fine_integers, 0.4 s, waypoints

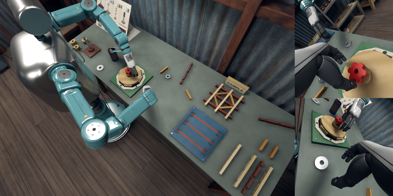R 366 -389 121, 0 0 -100, 45 89 0, 62, tips 15 8 124, 21 85 125, 4 85 125. L 390 -142 103, 0 0 -100, 6 100 0, 63, tips 15 -7 125, 21 -85 125, 4 -85 125. Base. Camera 217 -809 967, 15 44 -88, 85 -52 -12
36637,-38859,12115,7277,30558,-5,6171,1493,827,12442,2132,8492,12514,381,8505,12513,38987,-14205,10330,948,31397,10,6289,1466,-688,12463,2141,-8487,12548,428,-8468,12537,0,0,0

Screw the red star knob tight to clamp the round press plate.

36621,-38856,12116,7275,30558,5,6246,1501,812,12441,2128,8511,12514,385,8523,12516,37870,-17886,10340,-1217,31400,-79,5905,1519,-1095,12449,2137,-8568,12542,429,-8498,12525,-3,-4,-1
